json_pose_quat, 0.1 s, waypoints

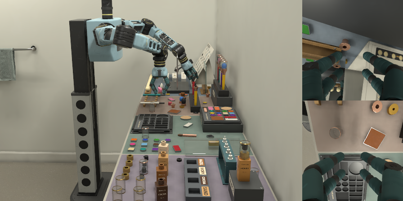R 360 -219 951, 0 0 -100, 100 1 0, 28, tips 19 -22 131, 19 22 131, -19 22 131, -19 -22 131. L 562 360 900, 47 17 -87, -35 94 0, 36, tips 19 26 131, 19 -26 131, -19 -26 131, -19 27 131. Base. Camera 450 -2092 1424, -7 96 -27, 100 7 -2
{"right": {"position": [0.360, -0.219, 0.951], "rotation": [0.001, 0.703, 0.711, 0.002], "gripper": 0.028, "thumb": [0.019, -0.022, 0.131], "index": [0.019, 0.022, 0.131], "middle": [-0.019, 0.022, 0.131], "ring": [-0.019, -0.022, 0.131]}, "left": {"position": [0.562, 0.360, 0.900], "rotation": [0.254, -0.170, 0.951, 0.046], "gripper": 0.036, "thumb": [0.019, 0.026, 0.131], "index": [0.019, -0.026, 0.131], "middle": [-0.019, -0.026, 0.131], "ring": [-0.019, 0.027, 0.131]}, "base": [0.000, 0.000, 0.000]}

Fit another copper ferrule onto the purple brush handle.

{"right": {"rotation": [-0.001, 0.704, 0.710, 0.003], "thumb": [0.019, -0.021, 0.131]}, "left": {"position": [0.590, 0.350, 0.871], "rotation": [0.251, -0.174, 0.951, 0.045], "middle": [-0.019, -0.027, 0.131]}}
